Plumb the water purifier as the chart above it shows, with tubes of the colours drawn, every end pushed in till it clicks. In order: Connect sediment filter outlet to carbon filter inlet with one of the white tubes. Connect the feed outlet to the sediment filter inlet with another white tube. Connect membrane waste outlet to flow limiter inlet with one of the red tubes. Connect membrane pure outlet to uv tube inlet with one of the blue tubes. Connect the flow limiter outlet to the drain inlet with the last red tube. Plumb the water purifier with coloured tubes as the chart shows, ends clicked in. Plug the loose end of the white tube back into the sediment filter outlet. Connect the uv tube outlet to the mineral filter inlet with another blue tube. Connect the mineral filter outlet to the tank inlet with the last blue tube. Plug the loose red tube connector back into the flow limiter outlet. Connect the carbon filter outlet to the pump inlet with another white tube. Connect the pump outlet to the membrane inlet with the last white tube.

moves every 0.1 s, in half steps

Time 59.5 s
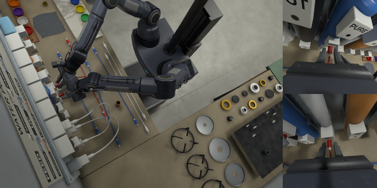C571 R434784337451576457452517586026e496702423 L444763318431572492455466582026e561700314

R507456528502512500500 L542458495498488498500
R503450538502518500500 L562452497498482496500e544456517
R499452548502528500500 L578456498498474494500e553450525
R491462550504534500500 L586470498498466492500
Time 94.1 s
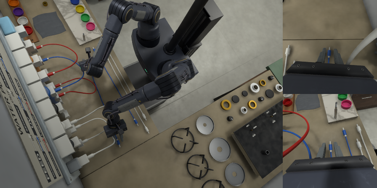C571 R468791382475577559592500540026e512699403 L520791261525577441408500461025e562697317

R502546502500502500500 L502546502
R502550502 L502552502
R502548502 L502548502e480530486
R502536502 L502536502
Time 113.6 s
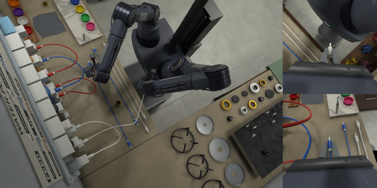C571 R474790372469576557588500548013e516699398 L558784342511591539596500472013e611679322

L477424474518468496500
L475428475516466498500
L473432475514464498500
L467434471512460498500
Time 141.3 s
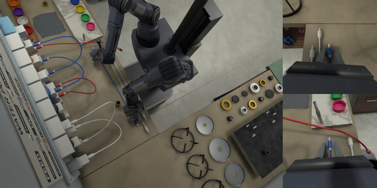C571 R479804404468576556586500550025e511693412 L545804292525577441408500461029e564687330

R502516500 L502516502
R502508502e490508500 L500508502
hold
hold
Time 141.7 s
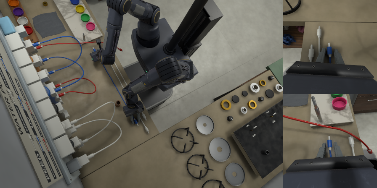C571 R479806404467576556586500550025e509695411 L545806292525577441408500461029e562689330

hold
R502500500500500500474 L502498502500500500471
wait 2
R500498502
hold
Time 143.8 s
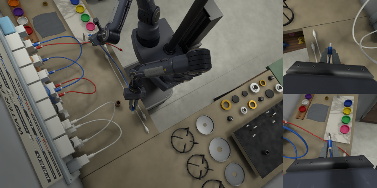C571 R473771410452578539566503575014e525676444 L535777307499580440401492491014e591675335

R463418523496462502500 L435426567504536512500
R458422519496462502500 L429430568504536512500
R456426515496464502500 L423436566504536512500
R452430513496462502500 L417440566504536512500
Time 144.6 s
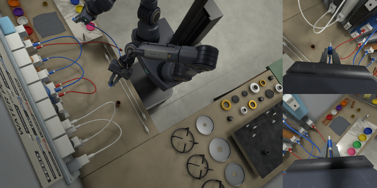C571 R454743415438579504519509598014e540675469 L502752333459579455411476538014e594674338

R446466491496462502500 L397460552502532510500
R444474487496464502500 L397466550504532512500
R444482481496466502500 L397472546504532512500
R443486477496466500500 L395476544504532512500
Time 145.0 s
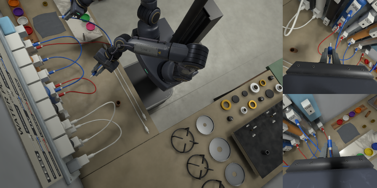C571 R442738413439578486493512599014e538675468 L480745344445577468423469556014e584675339

R441494473496466500500 L391480544504532512500
R441502469496468502500 L393482544504530510500e428530494
R441508463496468502500 L393486544502528510500e424536494
R441510461496468502500 L395490546502528510500
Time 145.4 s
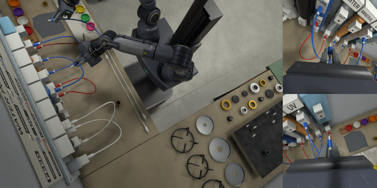C571 R430738407444577471471515595014e529676463 L458742353435574482439463570014e569681339

R443512461496470502500 L399494548504526510500
R449514465496474502500 L411496544504522508500
R461512471498480502500 L433498536502518508500
R476508481498486502500 L457498523500512506500
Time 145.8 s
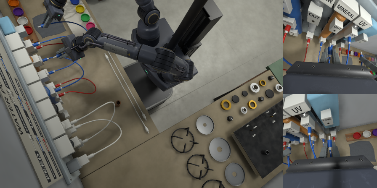C571 R418741399450576459454517587014e517681459 L439741362429570495453459578014e555690340

R492500490 L482496510
hold
L504498500
hold
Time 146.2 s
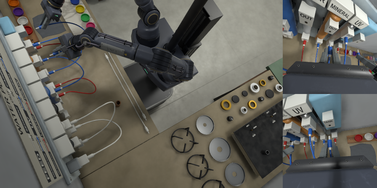C571 R417741398450575457451517586014e515682459 L436741363428569497456458579014e553691341

hold
hold
hold
hold
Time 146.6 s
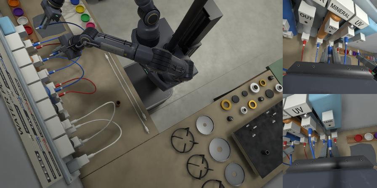C571 R417741398450575457451517586014e515682459 L436741363428569496455458579014e553691341

L504498498
R504498498 L506498498
hold
hold
L504498498
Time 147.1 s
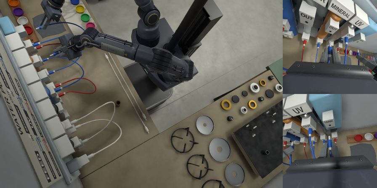C571 R417741398450575457451517586014e515682459 L437741363428569496455458579014e553691341

hold
L502498498
R496498496 L496498494
R488498492 L488498490
R476498489 L478500480
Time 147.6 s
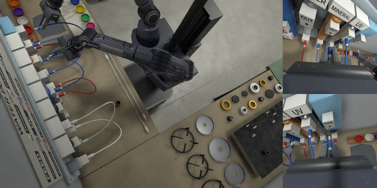C571 R415742397450575457452517586014e514683458 L435741362428569496455458579014e552692340

R466498485500500498500 L467500475
R462498483 L465502473
R464500481 L465500477
R470498483500500502500 L472498481
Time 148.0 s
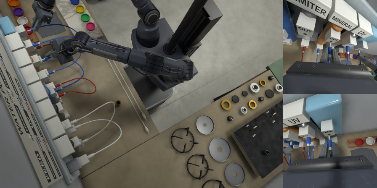C571 R407742394451576457452518586014e507687454 L427742357428570497455458579014e546698340

R476496485 L476496485
R480496484500500504500 L480496484500500502500
R476496483498500504500 L478498482498498504500
R474496483496500506500 L474498481498498506500
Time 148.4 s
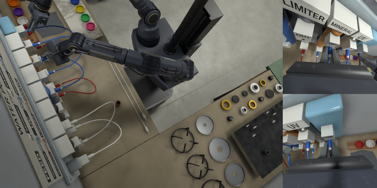C571 R404742392451576457451517586014e503690450 L424742355428570496455458579014e542702340

R472496481 L472496479496496506500
R472496483496502508500 L469496477498498508500
R472496481 L467496477
R472496483 L472496479498498508500
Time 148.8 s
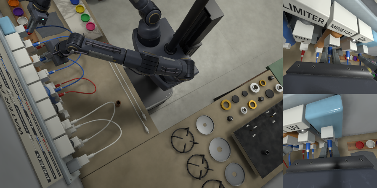C571 R403742392451576457452517586014e501691449 L423742354429570497455458579014e540705341

hold
hold
R482496486 L484498486
R492498492496500506500 L492498490500498506500
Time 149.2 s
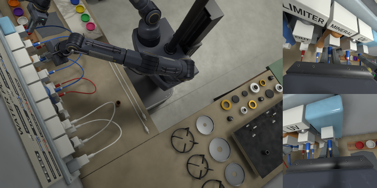C571 R403741392451576457452517586014e501691449 L423742354428570496455458579014e540704341

R502498498498500502500 L502498496500500504500
R508498502500500500500 L508498498500500500500
R510498500 L508498500
L508498498
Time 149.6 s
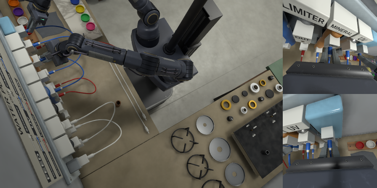C571 R403742392451576457452517586014e503689450 L423742354428570497456458579014e542702340

R508498500
hold
R508498500500498500512 L508498498500500500512
hold
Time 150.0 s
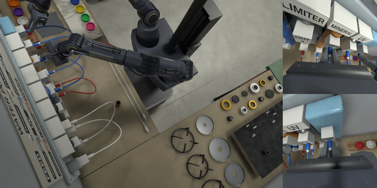C571 R403742392451575457451517586014e503689451 L423742354428569497456458579014e543702340

R510498502
hold
hold
hold
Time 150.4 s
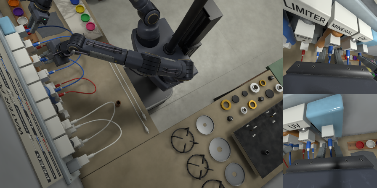C571 R404741392451576457451517585026e504689451 L424741354428569497456458579026e543701340

L502500500
hold
hold
hold
R506484504 L512484500
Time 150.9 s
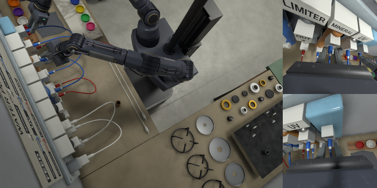C571 R404742392451576457451517585026e503689451 L424742355428570497456458579026e543701340

R512470510 L520474498
R522462516 L532466499
R532466519 L542468501
R549468529504496498500 L556464505498498498500e542464489
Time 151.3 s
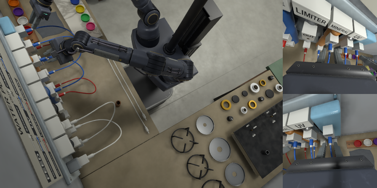C571 R407736395451576457451517585026e507686454 L429736355428569497456458579026e548696339

R567466539506490498500 L574464510494496496500e554456495
R589466550508484498500 L594464518492494494500e568446502
R601470556510480498500 L606466520490492494500e576442508
R605476558512476498500 L610472518490490494500e578448508
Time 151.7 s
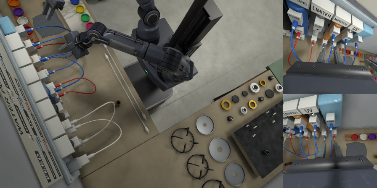C571 R426729406457579456441513580026e521680463 L449728358431571489451464579026e562686339

R605486558512472496500 L612482511490488492500
R603496552514466496500 L612494499490484490500
R603506546516456496500 L614502487490478490500
R609514540518444496500 L619510475490472492500
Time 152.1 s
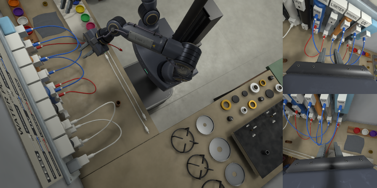C571 R447729417471584455422507563026e536676470 L472728358437574475439473575026e578677340

R613520535518434498500 L627514467490466490500
R611526530520426500500 L627518457492460490500
R611534526520420500500 L629522451492456488500
R606538520518418502500 L623524443494454488500
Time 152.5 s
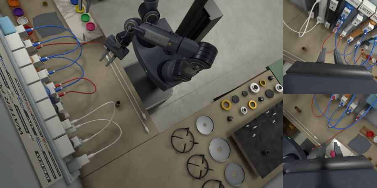C571 R469735423494590458401501516026e545675473 L497732349451575455420482557026e593673340

R602542514518418502500 L621528441494454488500
R596548508516418504500 L613536439494454488500
R592558502514414504500 L611546436496452488500
R588574496512412504500 L606560432498448486500
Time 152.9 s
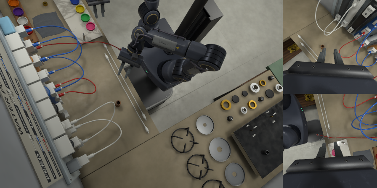C571 R488746424513594470409499458026e550675474 L520740336474576441405489528026e602673338

R588586490512410506500 L604574428498446486500
R584596486510410508500 L600584426498446486500
R580600484508412510500 L596588426500446488500
R574604486506420510500 L586588428500450492500
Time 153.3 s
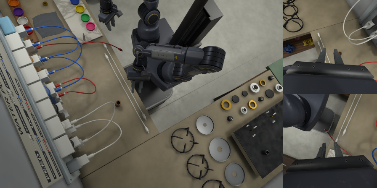C571 R503763422521597486445500417026e547675474 L537755323501577436400497495026e602673337

R564602491504432510500 L575586434500456494500
R554602493504442510500 L563582439502460496500
R546602495502452508500 L555580443502464498500
R540604497500458508500 L549580445500468500500
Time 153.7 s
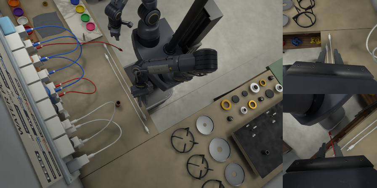C571 R515788420518598499489501401026e537676470 L552774309524577440407501463026e595674335

R532598499500466508500 L541576453500474502500
R524580499500474508500 L531562465500480502500
R518560500500484506500 L521550476500488500500
R510540502498490504500 L514538486500494500500
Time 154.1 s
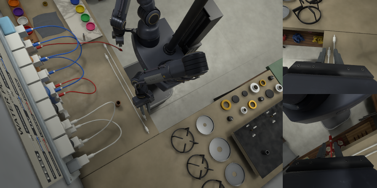C571 R519803420514599502506501400026e522679461 L558787302531577444412500452026e585677332

R506528502498494504500 L510530492
R504516502
L502504500
hold
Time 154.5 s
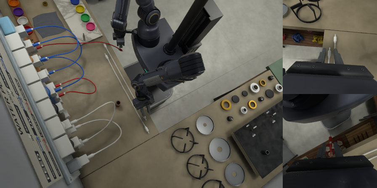C571 R520806420512599501508500400026e519680458 L558790301531577444412500452026e582678331

R500498500
hold
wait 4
R500500502 L500500500
hold
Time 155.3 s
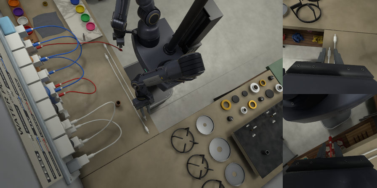C571 R520806420512599501508500400026e519680458 L558790301531577444412500452026e582679331

hold
L500498502
hold
R502502502
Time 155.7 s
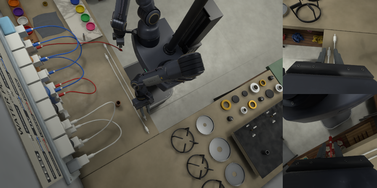C571 R520806420512599501508500400026e519680458 L558790301531577444412500452026e582679332

R502512500500500504500
R502526500500500510500
R502540498498498516500
R500548496498498518500
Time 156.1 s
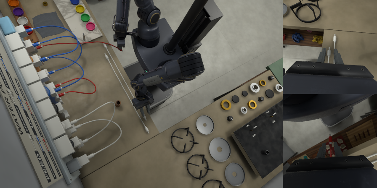C571 R519813420505600501508500400026e515681451 L558790301531577444412500452026e582679332

R502544496498500516500e492510388
R504534498498500512500e506508394
R504524502500500508500e504510424
R502520502500500506500e491516452
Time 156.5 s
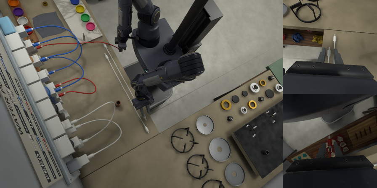C571 R520820419497600501508501400026e515683431 L558790301531577444412500452026e582679332

R500516502e476518485
R500510500
R500506500
hold
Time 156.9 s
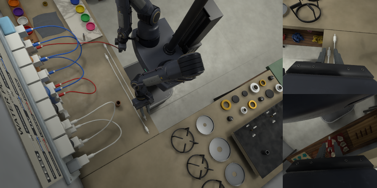C571 R520822419496600500508501400026e511686429 L558790301531577444412500452026e581679332

hold
R502498500498500502474
hold
R502500502500500500500
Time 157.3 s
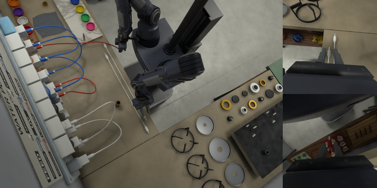C571 R520822419496600500508500400023e510687430 L558790301531577444412500452026e582679331

hold
hold
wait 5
R502494502
R502488502500500498500
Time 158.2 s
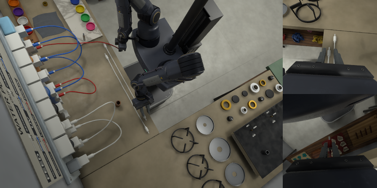C571 R520821419496600500508500400014e511686429 L558790301531577444412500452026e582679331

R502482500500500496500e550474481
R500478496e536478507
R500474492500500498500
R500464492500502492500
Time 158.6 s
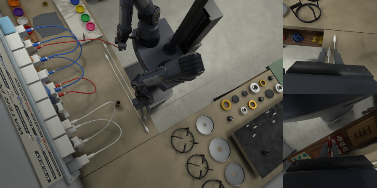C571 R520817418498600500508500400014e517682432 L558790301531577444412500452026e581679331

R502450488502502488500
R504434478502504482500
R507422466502504480500
R507418458500508478500
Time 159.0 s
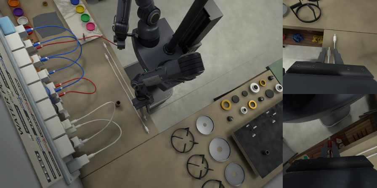C571 R520805414508600501506501400014e519679454 L558790301531577444412500452026e581679332

R507416450500512480500
R505416442500518482500
R503418436500526484500
R498420430500532486500
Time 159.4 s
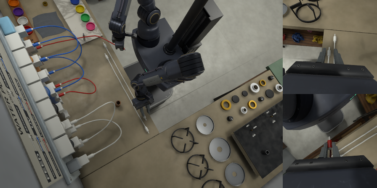C571 R520788403521598499494500400014e524678459 L558790301531577444412500452026e581679331

R492424430498538486500
R487430434496544488500
R481434440492550490500
R475440445490554492500
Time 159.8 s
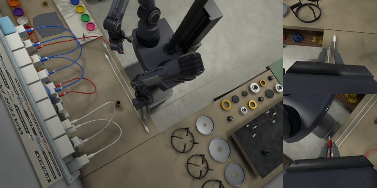C571 R518773389527596489464499407014e525677459 L558790301531577444412500452026e581679331

R467442443486562496500
R461446443486568498500
R457450447486570498500
R451454453488572496500
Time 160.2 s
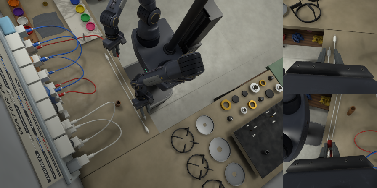C571 R510762378520593469426493433014e529676461 L558790301531577444412500452026e582679331

R447456457490574496500
R441456457490576494500
R439460457490578490500
R435464457488578488500
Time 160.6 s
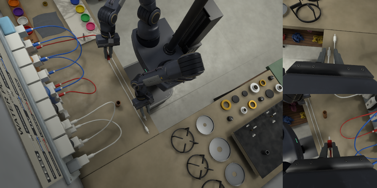C571 R498753368504590456402494480014e530676460 L558790301531577444412500452026e581679332

R433466455486578490500
R431470456484576492500
R427474456482572492500
R419476456478574492500
